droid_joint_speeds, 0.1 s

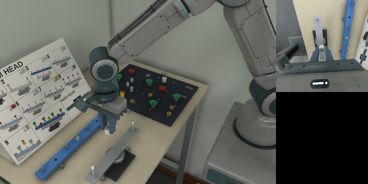R joints -30 27 10 101 -6 52 -46, 455 311 171, 0 -1 -100, 100 -1 0, 20. Torso joints 565. Base. Camera 97 761 738, 40 -69 -60, -86 -51 2

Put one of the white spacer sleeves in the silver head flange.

[-0.37, 0.38, 0.04, -0.61, -0.08, 0.24, 0.39, 1.00, 0.000, 0.000, 0.000, 0.00]
